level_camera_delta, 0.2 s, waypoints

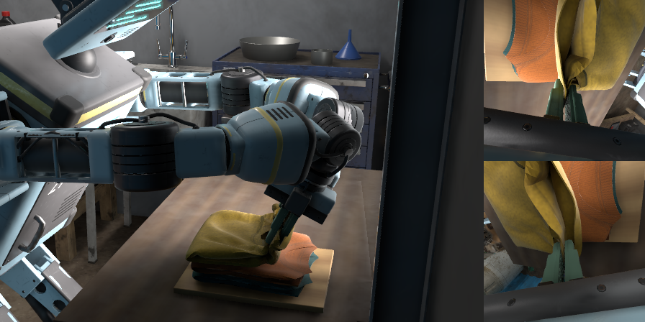R 63 463 938, -42 91 7, 89 42 -19, 4. L 90 465 1068, -43 90 9, -88 -44 17, 5. Base. Camera 575, 0 32 95, 100 -1 0

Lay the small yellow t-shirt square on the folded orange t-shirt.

R501503500500500500499 L501503500500500500499 B500500500
